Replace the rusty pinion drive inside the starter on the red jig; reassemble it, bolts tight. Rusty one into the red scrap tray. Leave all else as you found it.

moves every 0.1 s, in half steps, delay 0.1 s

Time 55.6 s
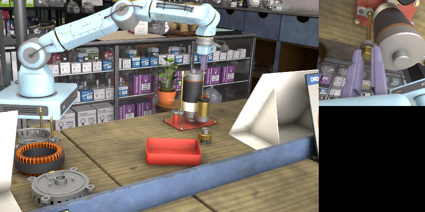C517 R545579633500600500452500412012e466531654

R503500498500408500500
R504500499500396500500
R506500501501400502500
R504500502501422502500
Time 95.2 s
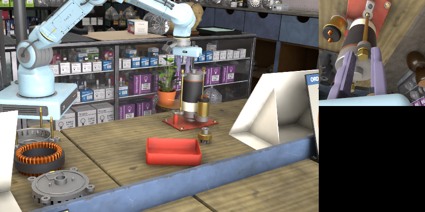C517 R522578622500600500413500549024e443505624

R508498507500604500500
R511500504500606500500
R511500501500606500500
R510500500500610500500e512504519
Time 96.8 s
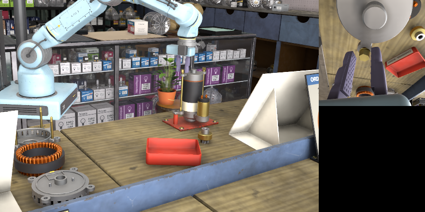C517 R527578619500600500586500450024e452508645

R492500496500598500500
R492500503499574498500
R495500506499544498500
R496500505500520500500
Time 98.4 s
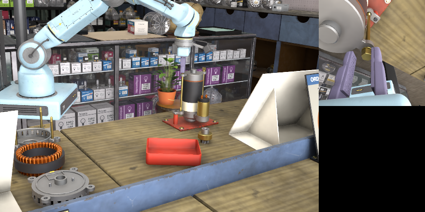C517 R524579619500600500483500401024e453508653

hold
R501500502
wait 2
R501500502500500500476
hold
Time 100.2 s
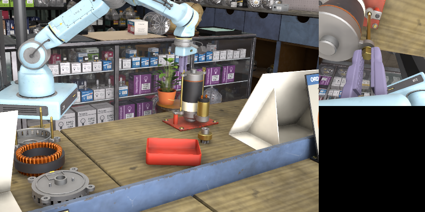C517 R523578619500600500444500417012e454510657

hold
hold
R501500502500498500500
R501500502500484500500
R503500500500466500500
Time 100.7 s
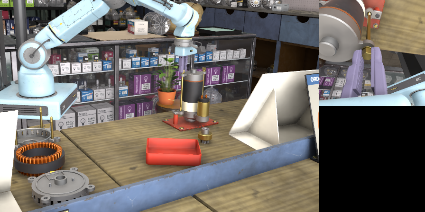C517 R523578619500600500443500418012e454510657

R503500500500436500500
R504500499500408500500
R506500501501396502500
R507500502501396502500
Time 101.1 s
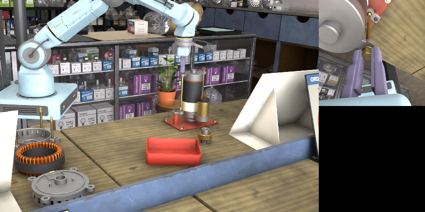C517 R524578619500600500484500401012e453508654

R504500502501420502500
R502500503500450500500
R501500502500476500500
hold
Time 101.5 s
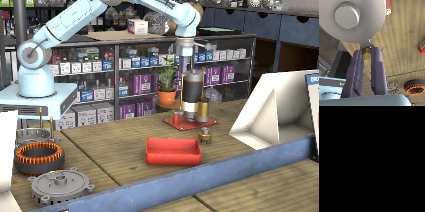C517 R525578619500600499544499410012e452508649

hold
R500500503502502499514
hold
R501500502500500500500
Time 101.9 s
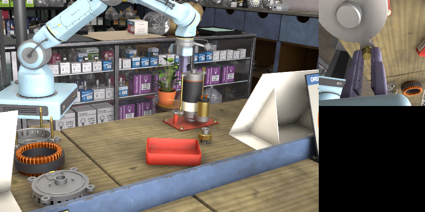C517 R525578619500600500545500411015e452507649

hold
R500498503
R500486500
R500472497500498500500
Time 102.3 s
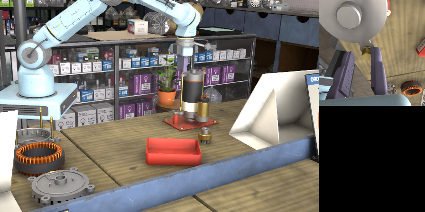C517 R525578619500600500545500411026e452508649

R502462496499488498500
R503460498496474498500
R503474500490452497500
R504492502485434497500e483480498
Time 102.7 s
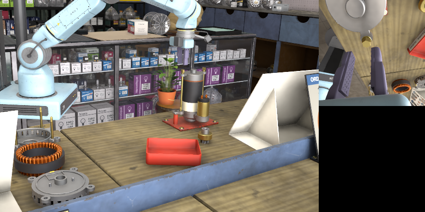C517 R525570619502600498558497418026e450506648

R505500504482422496500
R505500504479414499500
R505500504477412503500
R507498502475410504500
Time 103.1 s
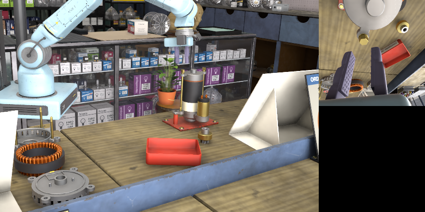C517 R526570619509599486594487467026e446501648

R504498502475414507500
R505498504472414509500
R506500505470414513500
R506500505467416516500
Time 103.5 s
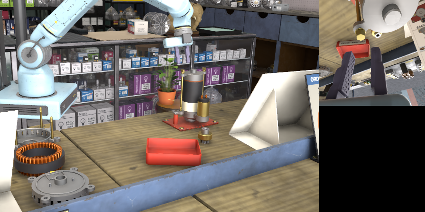C517 R527569620516596476596491525026e443498649

R505498504466418519500
R505498504465418520500
R505498504464420523500
R504498505463422524500
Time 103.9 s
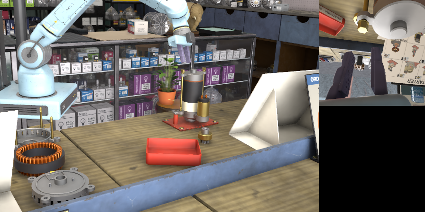C517 R529569621524590462555520581026e441496650

R505498504462424527500
R505498504459426529500
R505498504456426531500
R505498504456428534500
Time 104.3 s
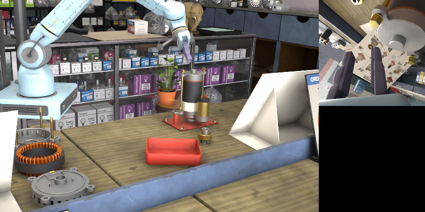C517 R530569621530583453504548588026e440495652

R505498504455430537500
R505498504454432538500
R504498505452436540500
R505498504449436542500e501502512
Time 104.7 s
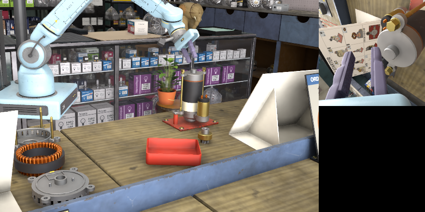C517 R531568622537573442443567548026e440495655

R506498505449438545500
R505496504450442546500
R504498505447444549500
R504498505447446549500
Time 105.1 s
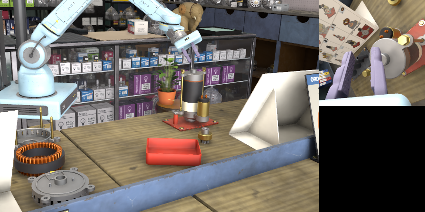C517 R532568623542562434413548490026e440495658

R505496504450454546500
R504500502456462541500
R502512503469474529500
R501522502481484518500
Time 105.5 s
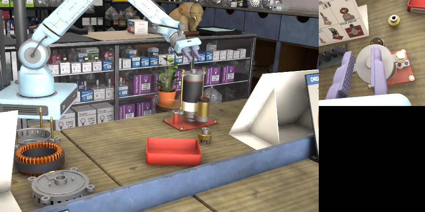C517 R533568624546552428414508450026e441497663

R501518502492492509500
hold
R499500498
hold
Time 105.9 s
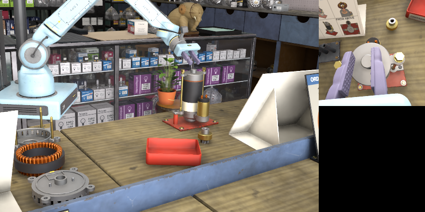C517 R533571624547550427416500446026e443498665

R500502500500500500506
R499512498
R499522496500502500500
R500526497
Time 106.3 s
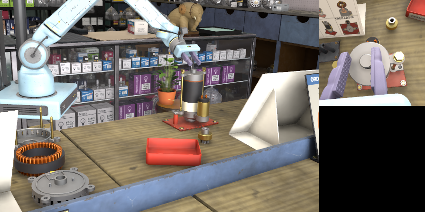C517 R533572624547550427416500446032e443499665

R502524499
R501520502
R504514502
R504508502
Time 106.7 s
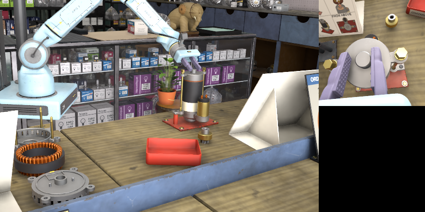C517 R534577624546550427416500446032e446501666

hold
hold
R500500500500500500468
hold
hold
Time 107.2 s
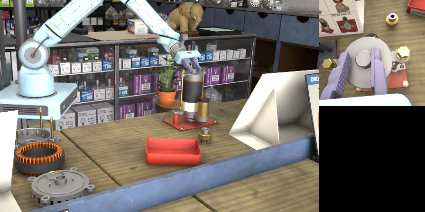C517 R534578624546550427416500446031e447502666

hold
hold
hold
hold
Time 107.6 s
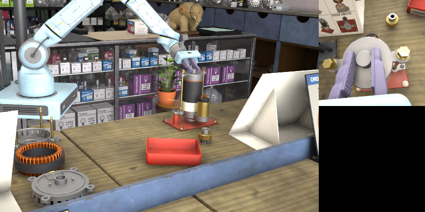C517 R534578624546550427416500446023e447502666

R500496500
R500492500
R500486500
R500484500
hold
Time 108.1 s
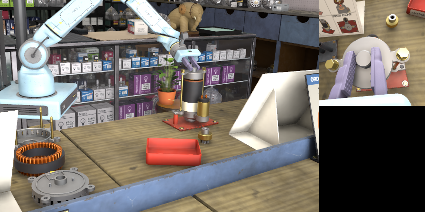C517 R534576624546550427416500446023e446501666

hold
R500498500
hold
R498494501
R498476501
